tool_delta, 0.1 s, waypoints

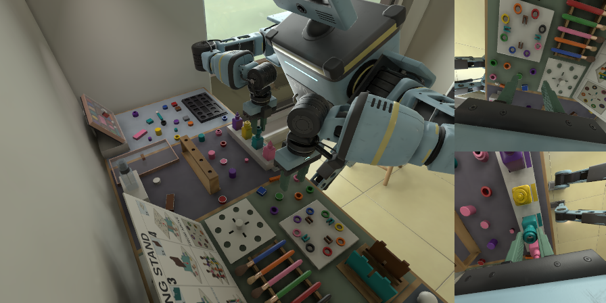R 98 551 707, 0 100 0, 86 -1 51, 27. L 156 494 408, 0 100 0, -85 0 -52, 48. Base. Camera 666, -2 68 73, 100 3 0

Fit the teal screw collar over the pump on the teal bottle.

R500500514500500500490 L500500499500501500500 B500500500
